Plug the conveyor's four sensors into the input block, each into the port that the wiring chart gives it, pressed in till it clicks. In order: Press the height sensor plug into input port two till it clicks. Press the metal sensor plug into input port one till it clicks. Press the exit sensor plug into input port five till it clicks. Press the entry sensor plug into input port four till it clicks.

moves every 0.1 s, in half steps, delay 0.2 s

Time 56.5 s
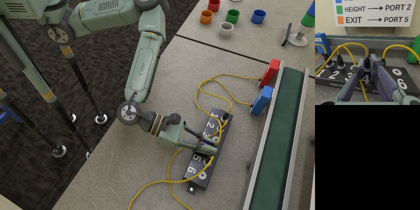C556 R535642310593521469468501405014e493594411

hold
hold
hold
hold
hold
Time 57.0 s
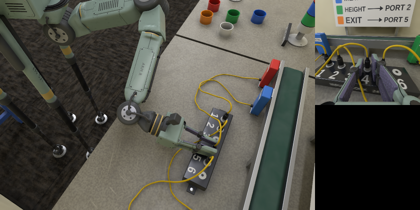C556 R535642310593521469468501405026e493594411

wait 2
R483490508
R466482513
R457478515501500507500
R458482514505500514540
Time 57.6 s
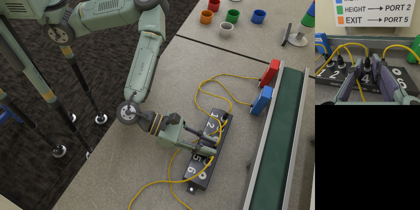C556 R532640311593521469468501405026e493593412

R458480514508500520540e496486520
R458476514509498524540e503502524
R457472515509498527538e502500523
R458468514508500526500e502502520
